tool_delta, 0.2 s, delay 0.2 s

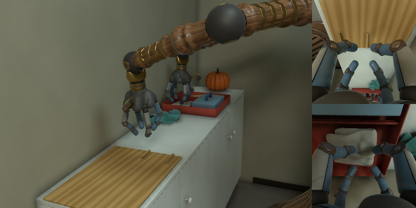R 113 566 1936, -9 99 4, -94 -7 -34, 64, tips 0 -42 179, 42 0 179, 0 42 179, -42 0 179. L -66 494 1281, 8 98 16, -94 13 -32, 52, tips 0 36 179, 36 0 179, 0 -36 179, -35 0 179. Base. Camera 1391, -1 29 96, 100 4 0

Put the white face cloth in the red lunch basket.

R483497450504504500499t500500500i500500500m500500500r500500500 L500500500500500500499t500500500i500500500m500500500r499500500 B500500500
